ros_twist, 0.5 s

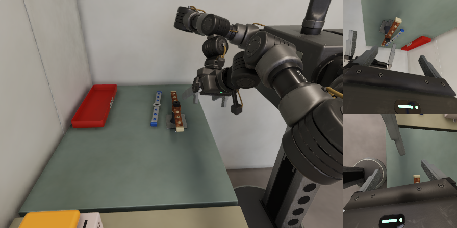R 397 40 1067, 14 52 -84, 96 14 25, 110. L 451 98 1123, 36 -66 -66, 93 29 22, 110. Base. Camera 623 739 1442, -10 -85 -51, -99 11 1

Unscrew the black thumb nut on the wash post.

right_twist: {linear: {x: 0.000, y: 0.000, z: 0.000}, angular: {x: 0.00, y: 0.00, z: 0.00}}
right_gripper: {position: 0.110}
left_twist: {linear: {x: 0.000, y: 0.000, z: 0.000}, angular: {x: 0.00, y: 0.00, z: 0.00}}
left_gripper: {position: 0.110}
cmd_vel: {linear: {x: 0.095, y: -0.010}, angular: {z: -0.412}}
